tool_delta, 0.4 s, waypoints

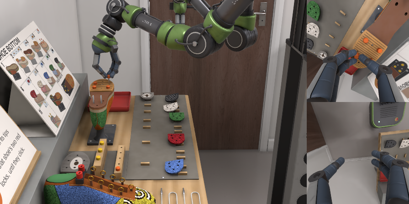R 112 466 1798, 0 100 0, -3 0 -100, 65, tips 0 -41 146, 12 40 146, -12 40 146. L -176 514 1395, 4 100 3, -87 4 -49, 4, tips 0 10 146, 12 -11 146, -12 -9 147. Base. Camera 710, -1 41 91, 100 1 0

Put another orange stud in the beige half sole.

R500501500500500500499t500500500i500500500m500500500 L500501502504496500496t500497499i500501499m500503498
